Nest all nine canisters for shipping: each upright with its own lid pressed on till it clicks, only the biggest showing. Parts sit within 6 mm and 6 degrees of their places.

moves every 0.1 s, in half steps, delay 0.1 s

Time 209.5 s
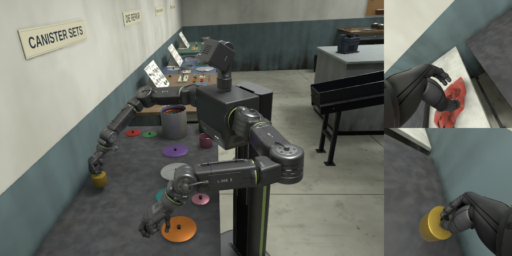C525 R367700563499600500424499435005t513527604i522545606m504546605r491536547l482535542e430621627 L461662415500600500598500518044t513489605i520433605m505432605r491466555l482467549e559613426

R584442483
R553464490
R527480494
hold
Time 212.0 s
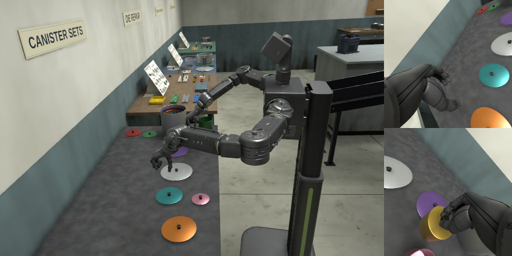C525 R492689667500600500400500499006t514527604i520546606m504546605r491536547l482535542e579616692 L459661506500600500587500451044t513489605i520433605m505432605r491466555l482467549e540613451

Ri502488495 B479500470
B488500483
Rt498519493m501494497
hold
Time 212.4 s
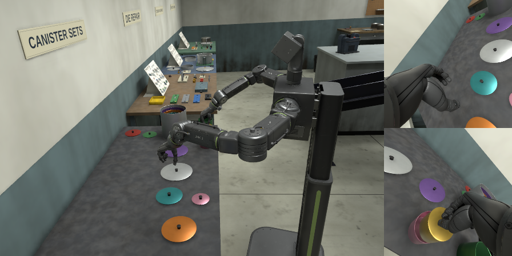C525 R511689675500600500400500508004t518528605i519543605m504545605r491536547l482535542e600616691 L464661517500600500582500443044t513489605i520433605m505432605r491466555l482467549e539613456

Rt496517493i497491496m501492496
hold
hold
hold
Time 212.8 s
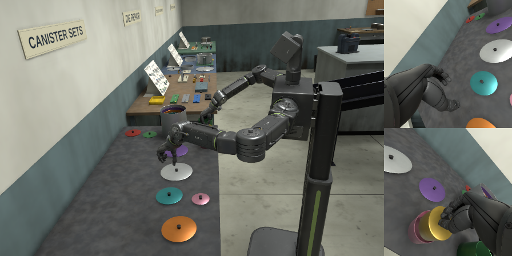C525 R510690675500600500400500508004t516528604i520542605m506547605r491536547l482535542e601616691 L463662517501600500582500443044t513489605i520433605m505432605r491466555l482467549e539613456

hold
Ri498493497
hold
hold
